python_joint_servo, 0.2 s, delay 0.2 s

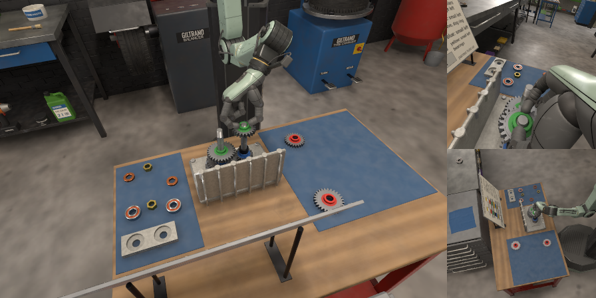R joints -35 1 122 -41 -103 92, 516 140 181, 36 18 -92, 42 -91 -1, 14, tips 22 33 129, 24 77 131, 8 54 76, -13 51 67. Torso joints 708. Base. Camera 1082 241 666, -68 -20 -70, -23 97 -6
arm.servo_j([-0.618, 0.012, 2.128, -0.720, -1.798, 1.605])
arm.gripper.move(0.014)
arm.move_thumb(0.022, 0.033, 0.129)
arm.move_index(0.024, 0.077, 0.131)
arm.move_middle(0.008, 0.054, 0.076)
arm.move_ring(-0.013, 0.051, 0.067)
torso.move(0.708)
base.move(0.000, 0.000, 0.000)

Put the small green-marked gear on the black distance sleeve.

arm.servo_j([-0.644, 0.021, 2.035, -0.758, -1.814, 1.758])
arm.gripper.move(0.000)
arm.move_thumb(0.022, 0.046, 0.123)
arm.move_index(0.027, 0.062, 0.123)
arm.move_middle(0.008, 0.053, 0.076)
